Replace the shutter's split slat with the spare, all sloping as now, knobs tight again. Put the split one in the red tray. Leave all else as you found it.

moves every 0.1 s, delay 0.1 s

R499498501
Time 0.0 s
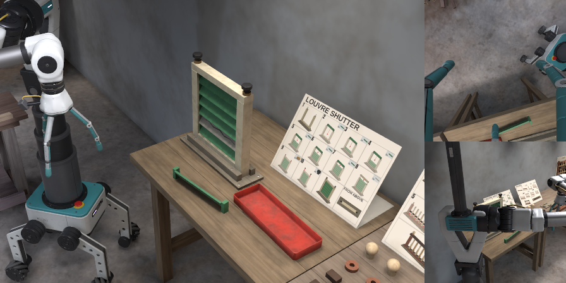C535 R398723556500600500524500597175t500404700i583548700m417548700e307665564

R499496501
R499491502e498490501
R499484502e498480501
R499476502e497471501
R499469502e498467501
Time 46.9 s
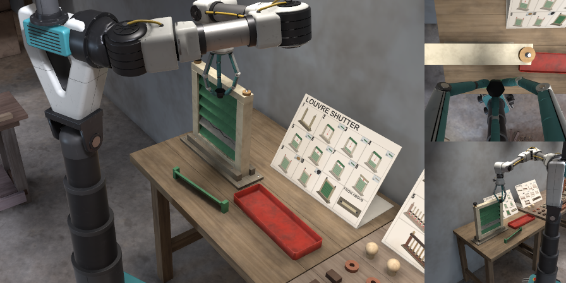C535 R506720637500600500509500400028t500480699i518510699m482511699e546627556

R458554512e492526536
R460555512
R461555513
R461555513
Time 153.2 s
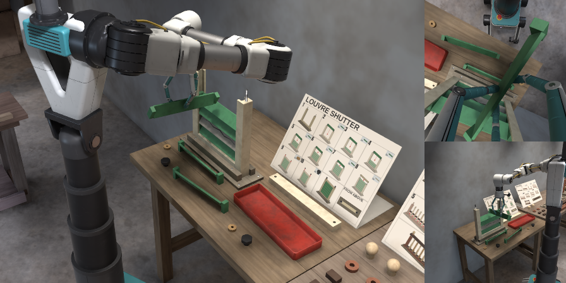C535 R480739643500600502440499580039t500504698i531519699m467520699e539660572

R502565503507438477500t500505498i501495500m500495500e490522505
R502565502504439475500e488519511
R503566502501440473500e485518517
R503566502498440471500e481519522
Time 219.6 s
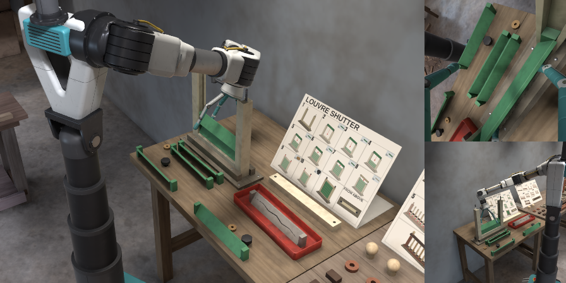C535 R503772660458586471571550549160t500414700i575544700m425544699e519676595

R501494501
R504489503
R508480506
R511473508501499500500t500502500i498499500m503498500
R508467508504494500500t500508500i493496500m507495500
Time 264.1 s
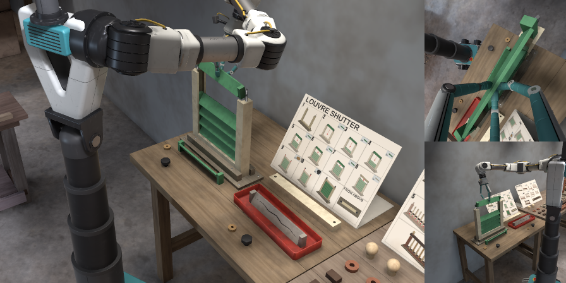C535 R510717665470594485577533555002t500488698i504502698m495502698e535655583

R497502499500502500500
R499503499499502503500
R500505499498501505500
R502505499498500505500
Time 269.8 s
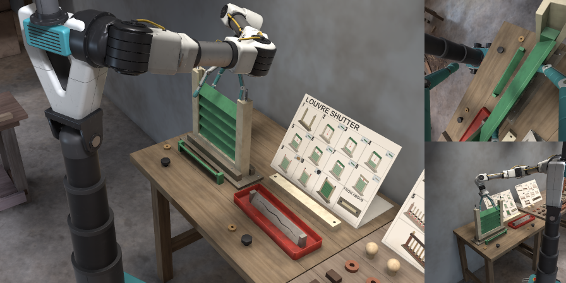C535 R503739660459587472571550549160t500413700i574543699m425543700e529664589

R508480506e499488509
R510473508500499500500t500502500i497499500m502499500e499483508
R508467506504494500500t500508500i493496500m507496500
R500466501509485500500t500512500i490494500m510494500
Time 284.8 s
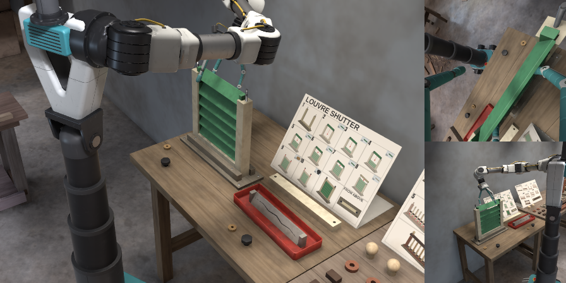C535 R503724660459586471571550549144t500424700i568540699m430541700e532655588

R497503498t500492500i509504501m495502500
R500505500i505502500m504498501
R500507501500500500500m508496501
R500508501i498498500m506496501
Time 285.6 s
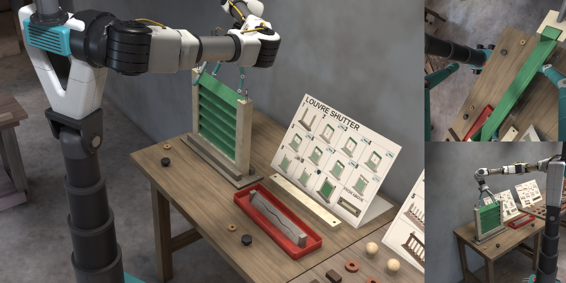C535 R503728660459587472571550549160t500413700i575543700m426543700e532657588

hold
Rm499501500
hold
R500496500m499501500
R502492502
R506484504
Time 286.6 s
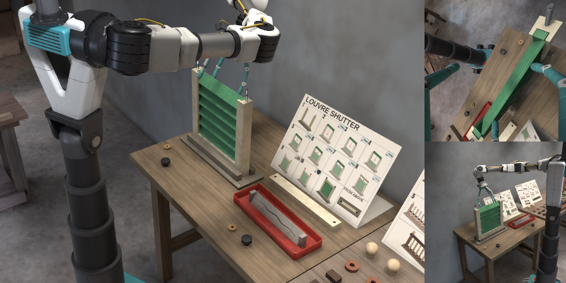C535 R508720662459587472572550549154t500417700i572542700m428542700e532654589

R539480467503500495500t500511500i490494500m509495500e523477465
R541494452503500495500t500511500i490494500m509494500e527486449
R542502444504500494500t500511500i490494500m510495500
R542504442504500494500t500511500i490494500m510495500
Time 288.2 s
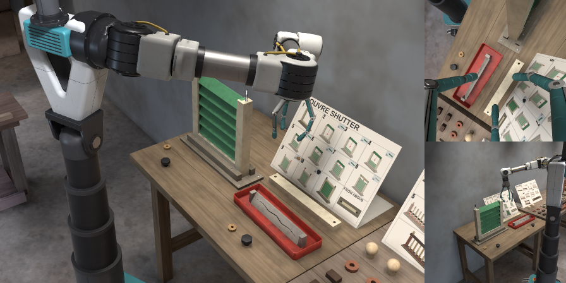C535 R562743608485598490581519556079t500454700i539523699m461523699e546649530

R525564487504500493500
R524564487505499493500
R524564487505500493500
R524563487505500493500
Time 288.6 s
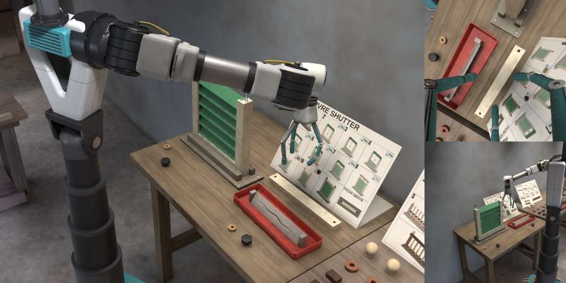C535 R571765604491599494582511557080t500453700i540523699m460523699e545656529

R523562488505500493500
R520554489504500494500
R515542491503500495500
R510526494502500496500
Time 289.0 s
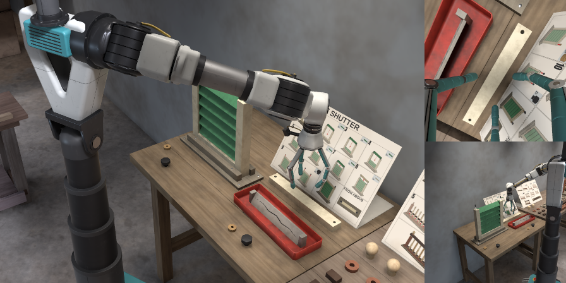C535 R579785601497600498582503557080t500453700i540523699m460523699e543664531

R504513497
hold
R499500499501500499500
hold
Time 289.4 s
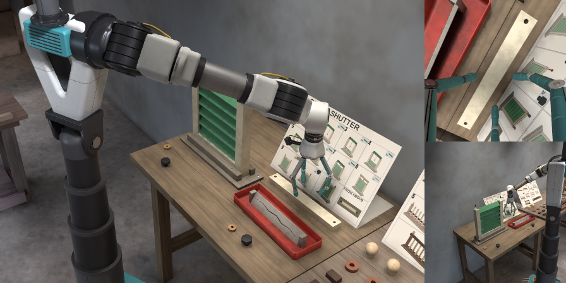C535 R582791600500600500582500557080t500453700i540523699m460523699e543667532

hold
R498506500
R498515500e497508511
R497525500e495515516
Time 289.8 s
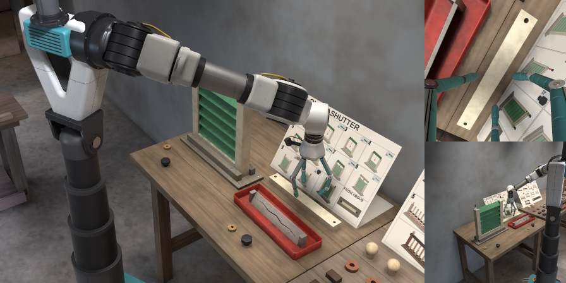C535 R582792600500600500582500557080t500453700i540523699m460523699e542667532

R498529500e494517519
R497526500
R498518499
R499509500
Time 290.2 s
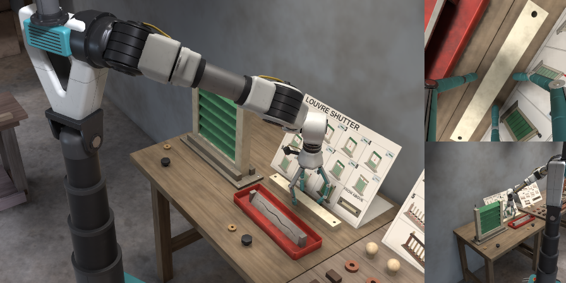C535 R581801600500600500582500557080t500453700i540523699m460523699e541672537

hold
hold
Rt500503500i498499500m502499500
Rt500508500i493496500m507496500
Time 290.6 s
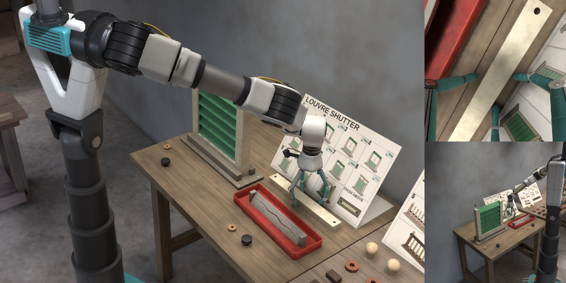C535 R581803600500600500582500557080t500453700i540523699m460523699e540673538

Rt500512500i490494500m510494500
Rt500512500i490494500m510494500
Rt500512500i490494500m510494500
Rt500499500i490494500m510494500
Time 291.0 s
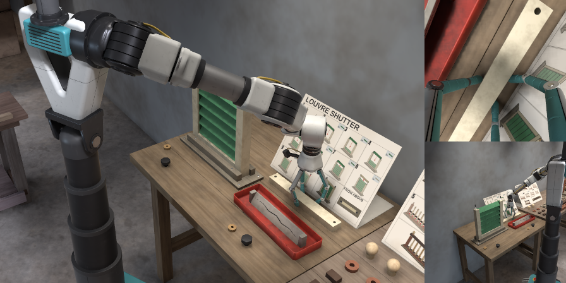C535 R581803600500600500582500557055t500466700i530517699m470517699e540673538

Rt500501500i500499500m505497500
Rt500508498i497496498m503496498
Rt500517496i493494497m506494497
Rt500519495i486490496m510491496
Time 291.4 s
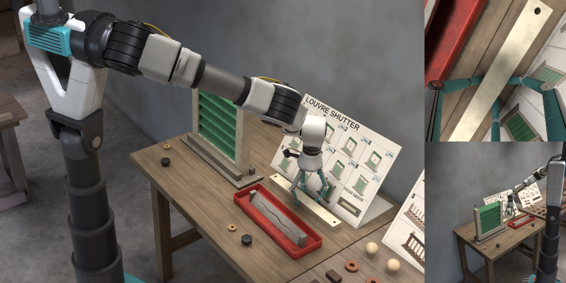C535 R581803600500600500582500557048t500466700i525515699m476515699e540673538

Ri488489496m511489496
Rt500515497i492487497m509487497
Rt500514497i496487497m506487497
hold
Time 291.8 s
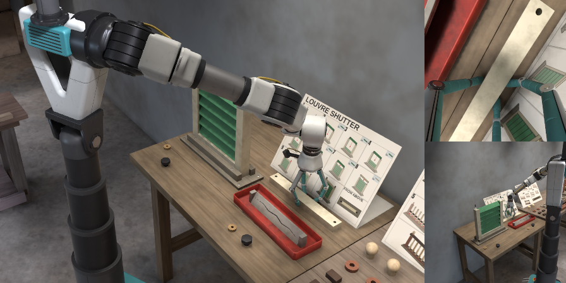C535 R581803600500600500582500557042t500468699i520515698m480515698e540673538

Rm504487498
Ri497488498
hold
Ri498488498m503488498
hold
R499497500i498488498m501487498
hold
Ri499488498
hold
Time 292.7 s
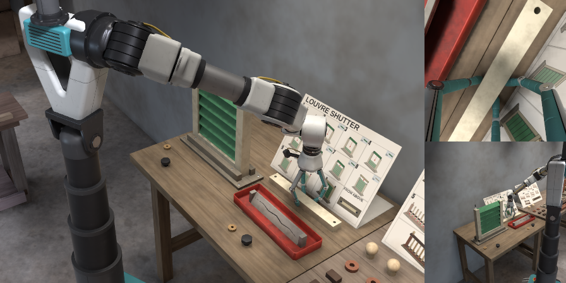C535 R582803600500600500582500557043t500466699i520513698m479513698e540673538

hold
R498490499
R498482500
R497466501
R494452503
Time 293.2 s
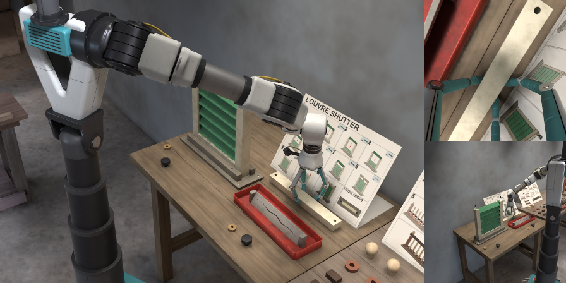C535 R582800600500600500582500557043t500465699i521513698m479513698e541672537

R490440507
R485433512
R481430517
R478430518e506473489
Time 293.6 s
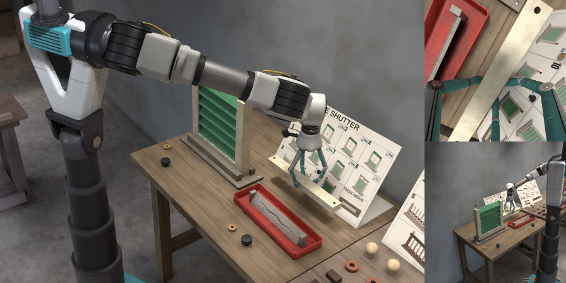C535 R579781603501600501582499557043t500465699i521513698m479513698e543664530

R477430519e505474491
R477430519
R477430519
R476430520
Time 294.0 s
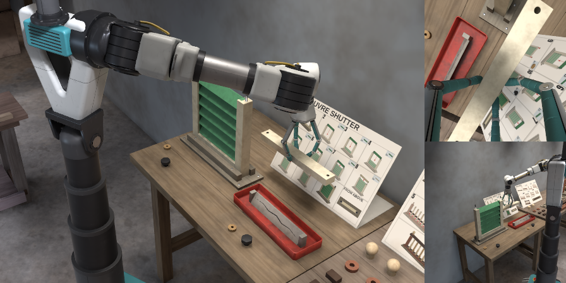C535 R572759609501600501582499557043t500465699i521513698m479513698e545655526

R477430519
R477430520
R477430519
R477430520e503483510
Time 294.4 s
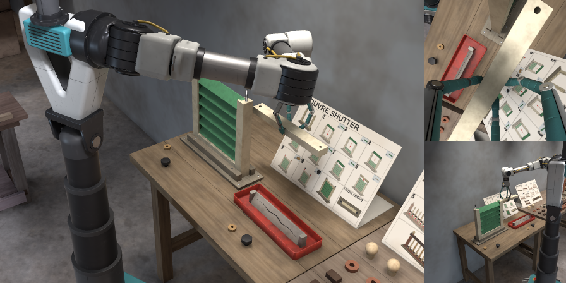C535 R565736615501600501582499557043t500465699i521513698m479513698e546649525

R476430520e504481515
R476430520
R476431519
R476430520
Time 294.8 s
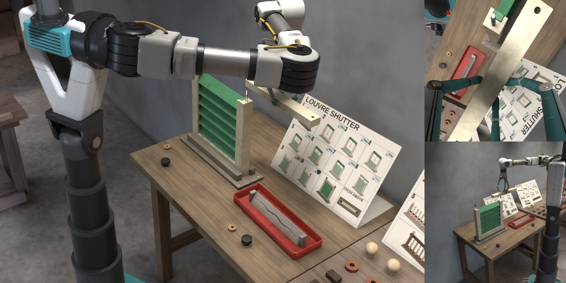C535 R557714622501600501582499557043t500465699i521513698m479513698e547644530

R472434524
R467439528
R460452535
R454466541
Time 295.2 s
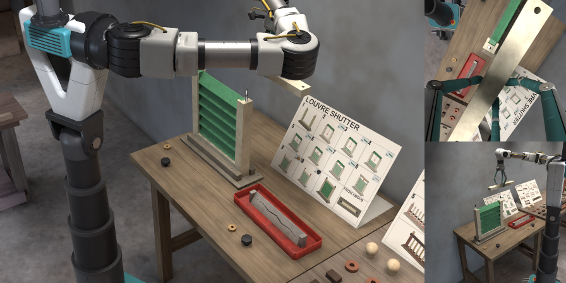C535 R549693630501600501582499557043t500465699i521513698m479513698e548638538

R449486545e495496550
R447503547500500501500t500518496e493499550
R447518546
R448527545
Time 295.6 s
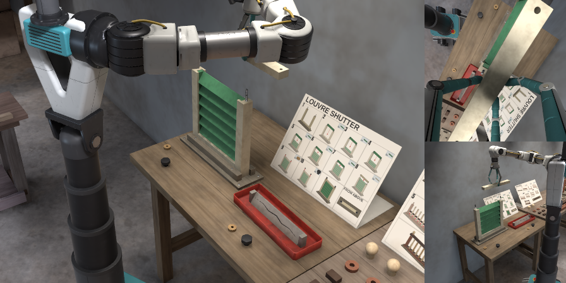C535 R533689645500600500582500557043t500465699i521513698m479513698e546636555

R450530544
R452531542
R460530535
R470528525
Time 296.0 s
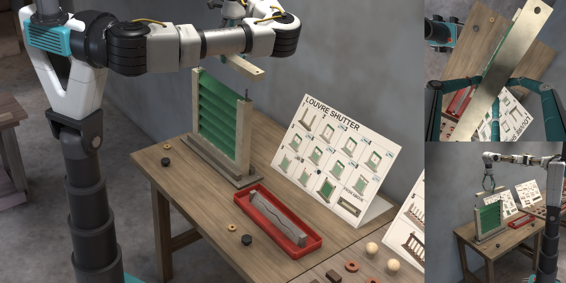C535 R517699660500600500582500557043t500466699i521513698m479513698e542640571

R482525514
R491521506
R496514501
hold
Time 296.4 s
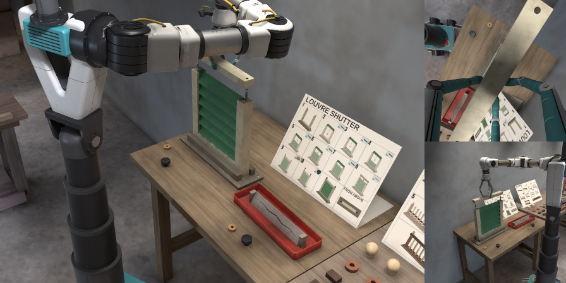C535 R511708665500600500582500557043t500466699i521513698m479513698e539645578

hold
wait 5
R498499499
hold
hold
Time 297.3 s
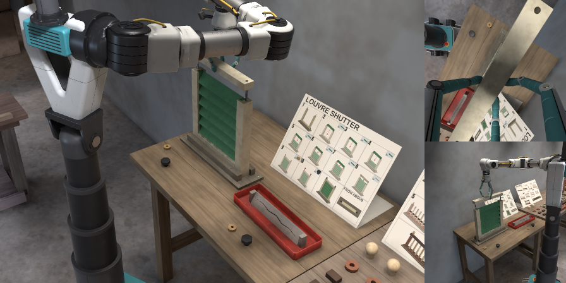C535 R511709665500600500582500557043t500466699i521513698m479513698e539646578

R499499500
R499500501499500499500
R499501502
R499501502498500499500
hold
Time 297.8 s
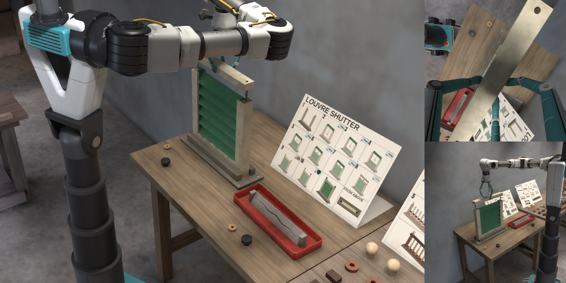C535 R511710665500600500582500557043t500466699i521513698m479513698e539646579

hold
hold
R498498499500500501500
R498499500e501498498
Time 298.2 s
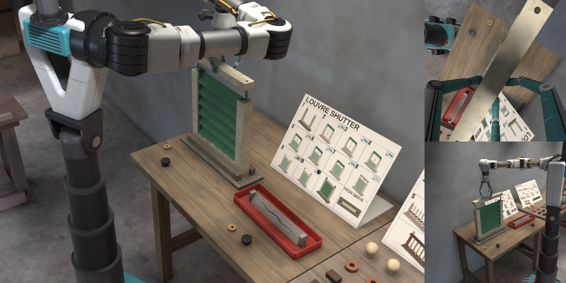C535 R511711666501600498582500557043t500466699i521513698m479513698e538646579

R498501500e501498498
R498503500
R498505499
R499505499
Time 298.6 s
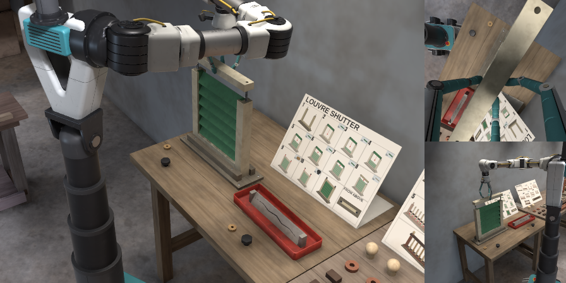C535 R511711666500600498582501557043t500466699i520513698m479513698e538646579

hold
R499501500
hold
hold
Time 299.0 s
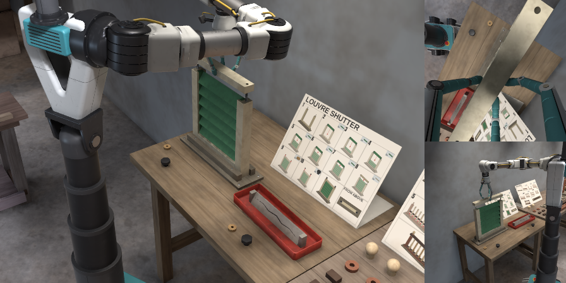C535 R511713666500600498582501557043t500465699i521513698m479513698e538646579

hold
R498502499
R498506499i500489499m501489498
R498511499
R498513499
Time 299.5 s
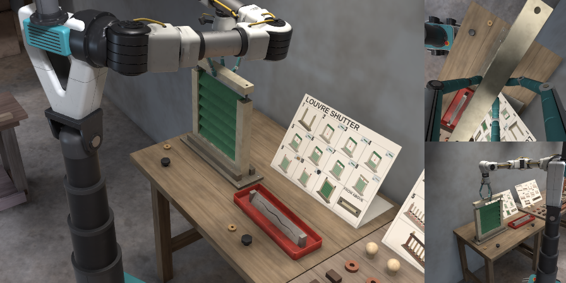C535 R511715666500600498582501557043t500466699i521513698m479513698e538647579

R498514500
R498513500
R498512500
R498511500t500514497i499493499m502493499
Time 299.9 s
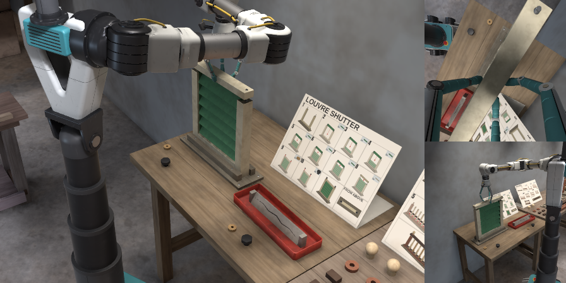C535 R511720666500600498582501557043t500466699i521513698m479513698e538650579

R498507500t500505499i500497500m500497500
Rt500499500i501500500m499500500
Rt500499500i502500500m499500500
Rt500499500i503501500m498501500
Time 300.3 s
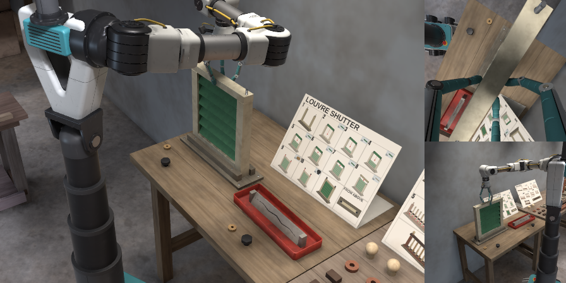C535 R511722666500600498582501557045t500464699i521514699m479514698e538651579

Rt500498500i503501500m497501500
Rt500495500i507503500m492503500
Rt500489500i514507501m485507501
Rt500487500i517509501m483509501
Rt500492500
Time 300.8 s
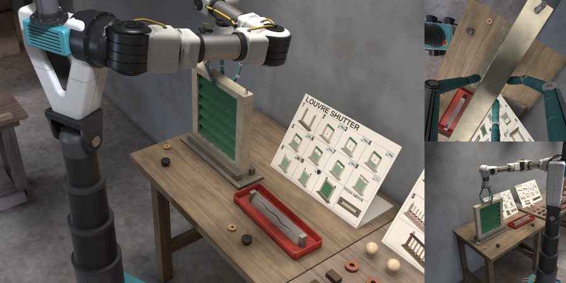C535 R511722666500600498582501557061t500458699i529518699m470518699e538651579

Rt500498500m494503500
Rt500502500
hold
hold
hold
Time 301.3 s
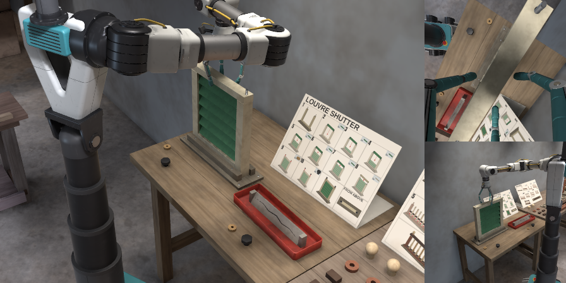C535 R511722666500600498582501557084t500451699i541524700m458524699e538651579

R498496499
R498492499
R499484500
R497476499t500503500i498498500m502499500
R488467493t500508500i493495500m507496500
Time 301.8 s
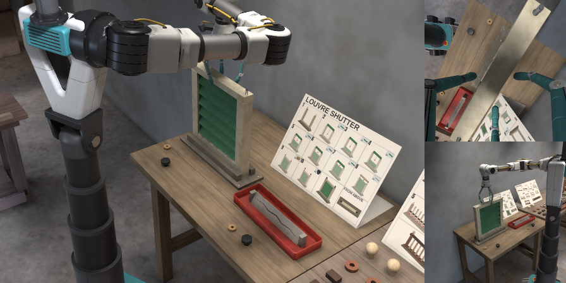C535 R511720666500600498582501557084t500452699i541524700m458524699e538650579

R476464484t500512500i490494500m510494500
R464478472t500512500i490494500m510494500e507491487
R458498462t500512500i489494500m510494500e508501481
R466520454500500500500t500502499i496498499m503498499e510509472
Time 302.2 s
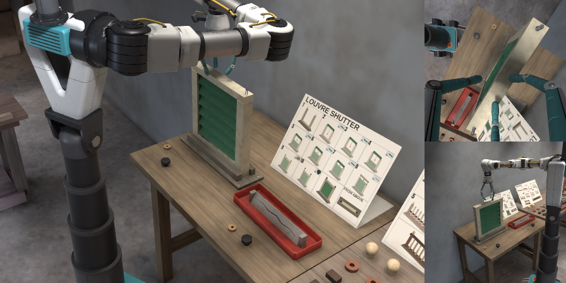C535 R504711660500600499582501557058t500465699i531518700m469518700e539646577

R479534450t500507499i490494498m510494498
R494542448t500503500i498499500m503498500
R504545448t500503500i496498500m504498500
R509546448t500508498i490494498m509495498
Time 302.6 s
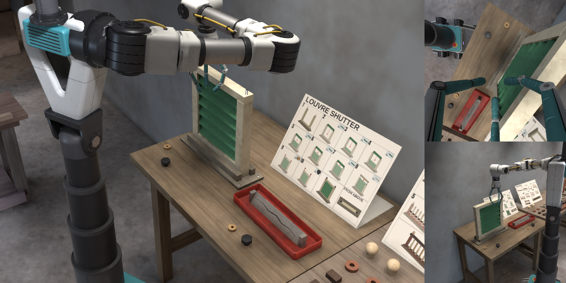C535 R498722644500600499582500557042t500472699i523513699m476513699e542651567

R511546448t500500501i501501501m499500501
R512546448500500500500
R512546449
R512546449
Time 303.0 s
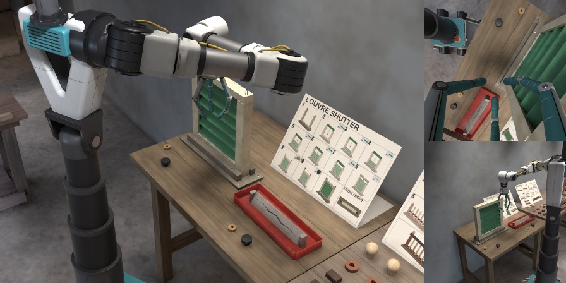C535 R502737627500600499582501557041t500473700i523514700m476513700e545656550

R512546449
R512547448
R512546448
R512547448e495496453
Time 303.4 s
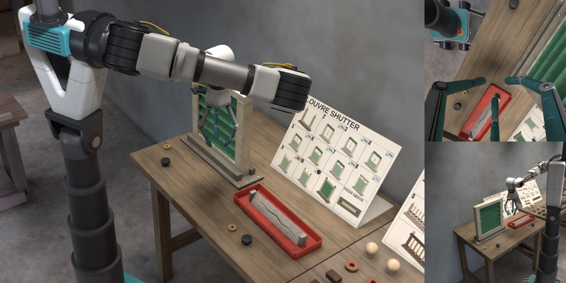C535 R506753610500600499582501557043t500472700i524514700m475514700e545660533

R512546449501500500500
R512546449
R512546449
R512546448
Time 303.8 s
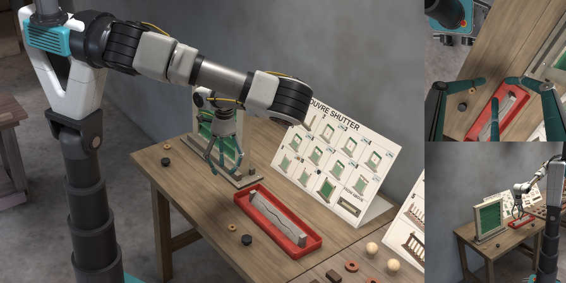C535 R511769594499600500582501557043t500472700i524514700m475514700e543659518

R512546448
R512545449
R511543452
R509535460
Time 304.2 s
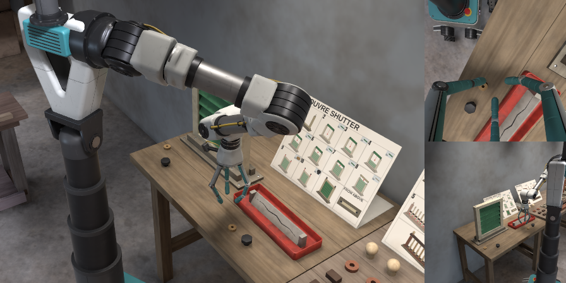C535 R515784577499600500582501557043t500472700i524514700m475514700e540658508

R506525471
R503513484
R501505493
hold
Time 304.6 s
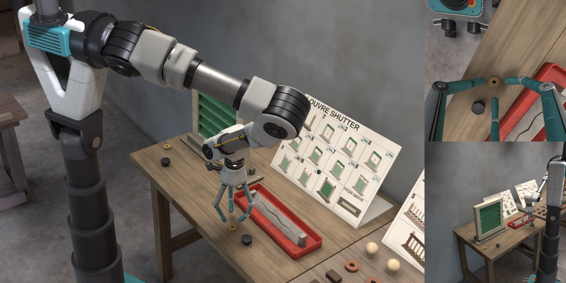C535 R517793568499600500582501557043t500472700i524514700m475514700e539658504

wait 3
R499499500
hold
hold
R499501500
R499504499500500499500
R500509498
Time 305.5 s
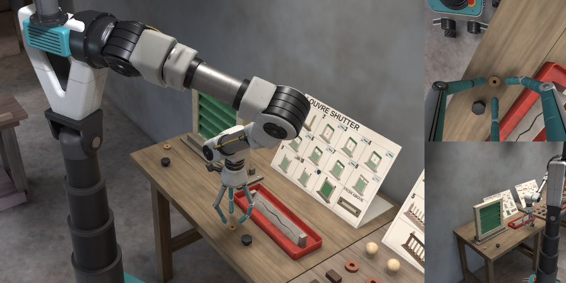C535 R518793568499600500582501557043t500472700i524514700m475514700e539658504

R500514497
R500519498
R499521499
R499519499
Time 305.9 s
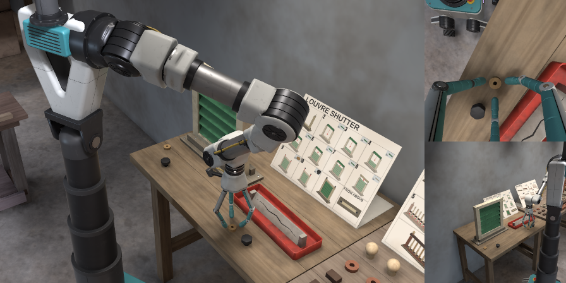C535 R518799567500600500582500557043t500472700i524514700m475514700e538661506

R499514499
R499508499
hold
hold
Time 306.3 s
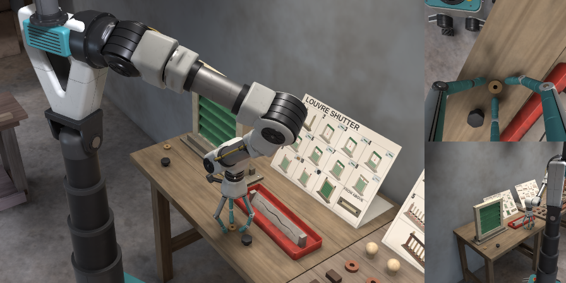C535 R518803567500600500582500557043t500472700i524514700m475514700e538664508

Rt500504500i497498500m503499500
Rt500510500i492495500m508496500
Rt500513500i489493500m511494500
Rt500502499i498499499m502499499
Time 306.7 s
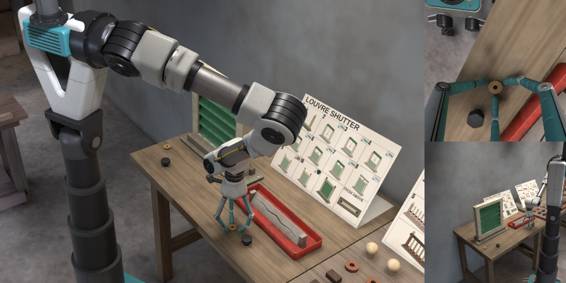C535 R518803567500600500582500557031t500479700i520512700m480511700e538664508

Rt500506498i493495498m507496498
Rt500511496i487492495m513493495
Rt500516496i482489494m518490494
hold
